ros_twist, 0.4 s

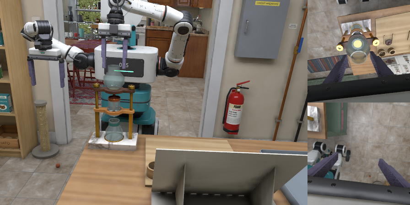R 280 -340 232, 0 0 -100, 0 -100 0, 128. L 389 0 366, 25 2 -97, -5 100 1, 70. Base. Camera 1418 216 608, -93 -4 -36, -6 100 5

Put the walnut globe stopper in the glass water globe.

right_twist: {linear: {x: 0.000, y: 0.000, z: 0.000}, angular: {x: 0.00, y: 0.00, z: 0.00}}
right_gripper: {position: 0.128}
left_twist: {linear: {x: -0.002, y: 0.058, z: 0.093}, angular: {x: -0.01, y: -0.02, z: 0.25}}
left_gripper: {position: 0.070}
cmd_vel: {linear: {x: 0.000, y: 0.000}, angular: {z: 0.000}}
